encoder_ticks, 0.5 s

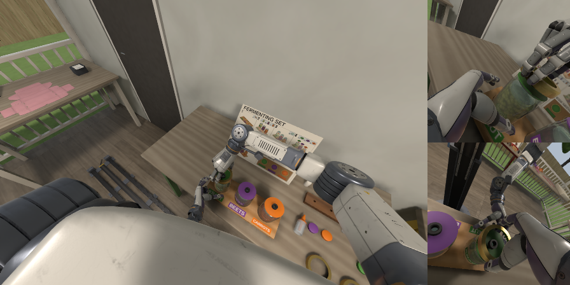R joints 62 6 -86 73 100 -80 -90, 407 84 157, 0 0 -100, -88 47 0, 83, tips 15 -1 125, 24 96 126, 6 96 125, -10 43 56, -22 42 51. L joints -28 16 -32 97 80 36 8, 371 113 63, 75 -57 -34, -60 -80 0, 96, tips 15 11 123, 24 -105 125, 6 -104 125, -10 -40 66, -21 -39 60. Torso joints 915. Base. Head 20 52. Camera 120 27 769, 57 21 -79, 35 -94 0
2748,2112,1067,2873,3183,1134,1025,83,15,-1,125,24,96,126,6,96,125,-10,43,56,-22,42,51,1729,2232,1687,3155,2962,2462,2143,96,15,11,123,24,-105,125,6,-104,125,-10,-40,66,-21,-39,60,915,0,0,2048,2278,2643

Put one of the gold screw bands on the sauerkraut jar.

2748,2113,1067,2874,3183,1135,1025,68,16,13,126,23,90,127,6,89,125,-11,43,55,-21,41,51,1772,2180,1695,3127,2990,2436,2084,96,15,11,124,24,-105,125,6,-104,126,-10,-40,66,-22,-40,59,915,0,0,2048,2278,2643
